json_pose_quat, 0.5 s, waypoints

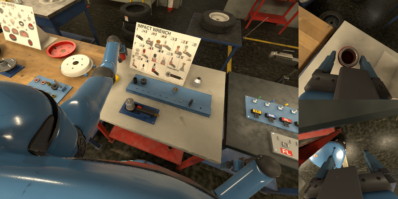R 291 -366 766, 0 0 -100, 0 -100 0, 94. L 801 520 901, 56 23 -79, 38 -92 0, 76. Base. Camera 91 34 1513, 52 18 -83, 34 -94 1
{"right": {"position": [0.291, -0.366, 0.766], "rotation": [0.000, 1.000, 0.000, 0.000], "gripper": 0.094}, "left": {"position": [0.801, 0.520, 0.901], "rotation": [0.062, -0.929, -0.185, -0.314], "gripper": 0.076}, "base": [0.000, 0.000, 0.000]}

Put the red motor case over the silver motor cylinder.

{"left": {"position": [0.801, 0.520, 0.900], "rotation": [0.063, -0.930, -0.185, -0.312], "gripper": 0.038}}
